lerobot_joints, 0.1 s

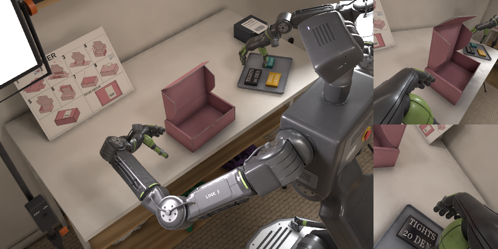R joints 105 69 -121 96 95 -34 -2, 520 -349 893, 1 2 -100, 90 43 2, 72, tips 15 3 124, 21 90 126, 4 90 125, -13 91 121, -27 91 108. L joints 47 45 -33 71 109 -84 -13, 494 222 920, -47 -56 -68, -77 64 1, 96, tips 16 12 123, 21 -106 124, 4 -106 126, -13 -107 122, -28 -104 102. Torso joints 392. Base. Camera -294 837 2017, 51 -48 -72, -74 -67 -9
{"right_j1.pos": 104.6, "right_j2.pos": 69.3, "right_j3.pos": -121.0, "right_j4.pos": 95.9, "right_j5.pos": 95.2, "right_j6.pos": -34.2, "right_j7.pos": -1.5, "right_grip.pos": 75, "right_thumb_x.pos": 15.1, "right_thumb_y.pos": 3.3, "right_thumb_z.pos": 124.3, "right_index_x.pos": 21.2, "right_index_y.pos": 89.9, "right_index_z.pos": 125.6, "right_middle_x.pos": 4.4, "right_middle_y.pos": 89.9, "right_middle_z.pos": 125.1, "right_ring_x.pos": -12.8, "right_ring_y.pos": 90.8, "right_ring_z.pos": 121.3, "right_little_x.pos": -27.3, "right_little_y.pos": 91.3, "right_little_z.pos": 108.5, "left_j1.pos": 46.9, "left_j2.pos": 44.5, "left_j3.pos": -33.3, "left_j4.pos": 71.4, "left_j5.pos": 109.2, "left_j6.pos": -83.7, "left_j7.pos": -12.6, "left_grip.pos": 100, "left_thumb_x.pos": 15.6, "left_thumb_y.pos": 12.1, "left_thumb_z.pos": 123.0, "left_index_x.pos": 20.9, "left_index_y.pos": -105.6, "left_index_z.pos": 123.9, "left_middle_x.pos": 4.0, "left_middle_y.pos": -106.2, "left_middle_z.pos": 125.6, "left_ring_x.pos": -12.7, "left_ring_y.pos": -106.8, "left_ring_z.pos": 121.8, "left_little_x.pos": -28.1, "left_little_y.pos": -104.4, "left_little_z.pos": 102.2, "t1.pos": 392.0, "forward.pos": 0.0, "left.pos": 0.0, "turn_left.pos": 0.0}

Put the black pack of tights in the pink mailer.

{"right_j1.pos": 103.8, "right_j2.pos": 69.4, "right_j3.pos": -120.8, "right_j4.pos": 94.4, "right_j5.pos": 94.6, "right_j6.pos": -33.2, "right_j7.pos": -1.6, "right_grip.pos": 74, "right_thumb_x.pos": 15.2, "right_thumb_y.pos": 3.4, "right_thumb_z.pos": 124.3, "right_index_x.pos": 21.2, "right_index_y.pos": 90.1, "right_index_z.pos": 125.6, "right_middle_x.pos": 4.4, "right_middle_y.pos": 90.1, "right_middle_z.pos": 125.1, "right_ring_x.pos": -12.7, "right_ring_y.pos": 91.0, "right_ring_z.pos": 121.3, "right_little_x.pos": -27.5, "right_little_y.pos": 92.0, "right_little_z.pos": 108.5, "left_j1.pos": 46.9, "left_j2.pos": 44.5, "left_j3.pos": -33.3, "left_j4.pos": 71.3, "left_j5.pos": 109.2, "left_j6.pos": -83.7, "left_j7.pos": -12.6, "left_grip.pos": 100, "left_thumb_x.pos": 15.5, "left_thumb_y.pos": 12.3, "left_thumb_z.pos": 123.5, "left_index_x.pos": 20.8, "left_index_y.pos": -105.7, "left_index_z.pos": 123.9, "left_middle_x.pos": 4.1, "left_middle_y.pos": -105.5, "left_middle_z.pos": 125.3, "left_ring_x.pos": -12.5, "left_ring_y.pos": -107.3, "left_ring_z.pos": 122.0, "left_little_x.pos": -28.1, "left_little_y.pos": -104.6, "left_little_z.pos": 102.3, "t1.pos": 392.0, "forward.pos": 0.0, "left.pos": 0.1, "turn_left.pos": 0.0}
